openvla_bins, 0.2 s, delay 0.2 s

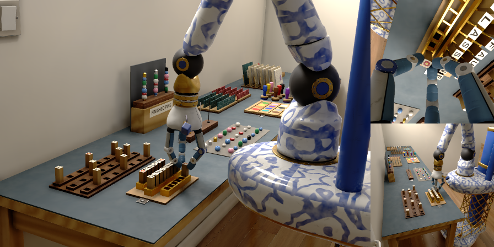R -8 96 1178, -6 96 29, -88 -18 43, 10, tips 0 -24 147, 7 4 146, -7 4 146. Base. Camera 482, 4 -96 -28

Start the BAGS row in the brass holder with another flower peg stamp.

128 128 128 128 128 128 14 128 127 128 129 129 129 127 129 129 128 128 128
